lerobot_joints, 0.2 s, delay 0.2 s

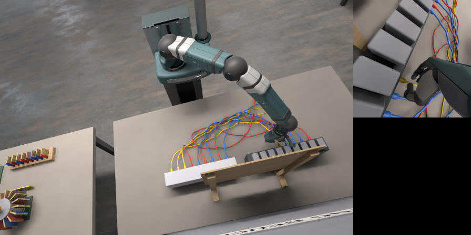R joints -47 79 56 51 150, 488 467 873, 8 53 -85, -21 -82 -53, 5, tips 18 32 107, 18 62 108, 6 43 74. Torso joints 817. Base. Camera 799 75 2004, -45 -11 -89, 12 98 -18
{"j1.pos": -47.2, "j2.pos": 78.5, "j3.pos": 55.9, "j4.pos": 51.2, "j5.pos": 149.7, "grip.pos": 6, "thumb_x.pos": 17.9, "thumb_y.pos": 32.3, "thumb_z.pos": 106.8, "index_x.pos": 17.7, "index_y.pos": 62.5, "index_z.pos": 108.1, "middle_x.pos": 6.4, "middle_y.pos": 43.0, "middle_z.pos": 73.8, "t1.pos": 817.2, "forward.pos": 0.0, "left.pos": 0.0, "turn_left.pos": 0.0}

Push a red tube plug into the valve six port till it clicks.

{"j1.pos": -47.7, "j2.pos": 64.3, "j3.pos": 73.8, "j4.pos": 43.7, "j5.pos": 140.2, "grip.pos": 5, "thumb_x.pos": 17.8, "thumb_y.pos": 32.7, "thumb_z.pos": 106.7, "index_x.pos": 17.4, "index_y.pos": 62.5, "index_z.pos": 108.1, "middle_x.pos": 6.3, "middle_y.pos": 43.1, "middle_z.pos": 74.0, "t1.pos": 817.0, "forward.pos": -0.1, "left.pos": 0.0, "turn_left.pos": 0.0}
